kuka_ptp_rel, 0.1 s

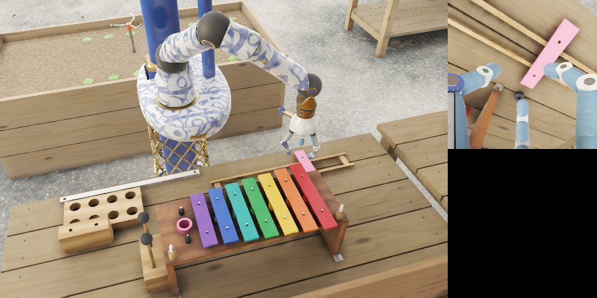R joints -15 49 46 98 -44 53 -11, 395 353 131, 1 -1 -100, 0 100 -1, 64, tips 0 -40 146, 34 20 147, -34 20 147. Torso joints 540. Base. Camera 1298 -126 1040, -72 17 -67, 26 97 -3

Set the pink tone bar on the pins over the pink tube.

PTP_REL {A1 -2.06, A2 2.79, A3 -0.25, A4 -1.45, A5 -2.05, A6 -0.72, A7 2.66}
GRIP(64.2)
